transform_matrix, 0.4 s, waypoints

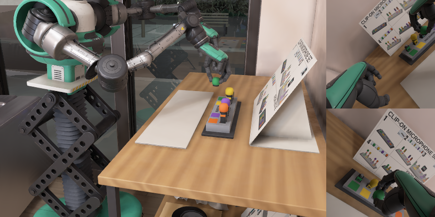R 587 3 988, -2 1 -100, 100 2 -2, 18, tips 16 29 124, 24 60 125, 5 64 125, -10 42 57, -21 41 52. L 514 256 1026, 0 0 -100, -98 17 0, 28, tips 15 -17 124, 15 -77 125, 7 -43 74, -10 -40 66, -22 -39 60. Base. Camera 742 -1196 1312, -27 90 -34, 96 28 -1
right matrix: -0.015 1.000 -0.018 0.587 1.000 0.015 0.009 0.003 0.010 -0.018 -1.000 0.988; gripper: 0.018; thumb: 0.016 0.029 0.124; index: 0.024 0.060 0.125; middle: 0.005 0.064 0.125; ring: -0.010 0.042 0.057; little: -0.021 0.041 0.052
left matrix: -0.174 -0.985 0.003 0.514 -0.985 0.174 0.000 0.256 0.000 -0.003 -1.000 1.026; gripper: 0.028; thumb: 0.015 -0.017 0.124; index: 0.015 -0.077 0.125; middle: 0.007 -0.043 0.074; ring: -0.010 -0.040 0.066; little: -0.022 -0.039 0.060
base: 0.000 0.000 0.000

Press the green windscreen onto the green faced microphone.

right matrix: -0.015 1.000 -0.018 0.628 1.000 0.015 0.019 0.070 0.019 -0.017 -1.000 0.973; gripper: 0.004; thumb: 0.018 0.060 0.111; index: 0.021 0.046 0.119; middle: 0.005 0.048 0.118; ring: -0.010 0.043 0.056
left matrix: -0.169 -0.986 0.005 0.514 -0.986 0.169 -0.009 0.256 0.008 -0.007 -1.000 1.026; little: -0.021 -0.039 0.059
